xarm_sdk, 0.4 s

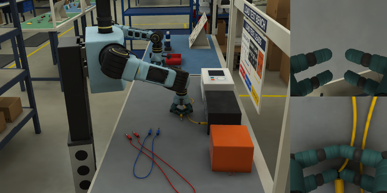R 423 118 -8, 3 10 -99, 96 -27 0, 0, tips 19 -4 110, 19 6 110, -19 9 107, -19 -9 106. L 355 404 140, 0 0 -100, -63 -77 0, 16, tips 19 16 109, 19 -16 109, -19 -16 109, -19 16 109. Base. Camera 6 -1375 776, 14 91 -40, 99 -16 -4
right.set_servo_cartesian([423.0, 118.0, -8.0, 179.9, -5.8, 74.3])
right.set_gripper_position(0)
right.move_thumb(18.6, -3.7, 109.6)
right.move_index(18.6, 6.5, 110.0)
right.move_middle(-18.6, 8.5, 106.5)
right.move_ring(-18.6, -8.9, 106.5)
left.set_servo_cartesian([354.9, 404.3, 140.1, 179.9, 0.1, -39.4])
left.set_gripper_position(119)
left.move_thumb(18.6, 15.7, 108.9)
left.move_index(18.6, -16.1, 109.3)
left.move_middle(-18.6, -16.3, 109.0)
left.move_ring(-18.6, 15.9, 109.1)
base.move(0.0, 0.0, 0.0)

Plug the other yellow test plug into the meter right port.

right.set_servo_cartesian([419.7, 115.4, 7.3, 179.9, -5.4, 74.3])
right.move_thumb(18.6, 3.2, 103.8)
right.move_index(18.6, -4.5, 101.5)
right.move_middle(-18.6, 1.8, 102.9)
right.move_ring(-18.6, -2.2, 102.8)
left.set_servo_cartesian([355.1, 404.3, 140.1, 179.9, 0.1, -39.3])
left.move_thumb(18.6, 15.0, 108.4)
left.move_index(18.6, -15.5, 108.9)
left.move_middle(-18.6, -16.7, 109.4)
left.move_ring(-18.6, 15.8, 109.1)
